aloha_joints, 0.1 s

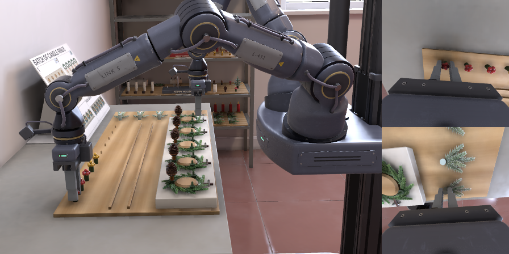R joints 7 27 -18 123 -25 25 -1, 349 -325 35, 0 0 -100, 0 -100 0, 11. L joints 14 62 3 51 -25 65 -2, 635 332 30, 0 0 -100, 0 -100 0, 19. Torso joints 451. Base. Camera 373 1280 459, 0 -96 -29, -100 0 -2
[0.238, 1.084, 0.057, 0.885, -0.438, 1.133, -0.038, 0.18, 0.116, 0.465, -0.321, 2.148, -0.434, 0.441, -0.011, 0.10, 0.451, 0.000, 0.000, 0.000]

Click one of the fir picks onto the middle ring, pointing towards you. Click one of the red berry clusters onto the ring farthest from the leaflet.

[0.238, 1.083, 0.057, 0.886, -0.438, 1.133, -0.038, 0.09, 0.118, 0.466, -0.322, 2.148, -0.434, 0.440, -0.013, 0.07, 0.451, 0.000, 0.000, 0.000]
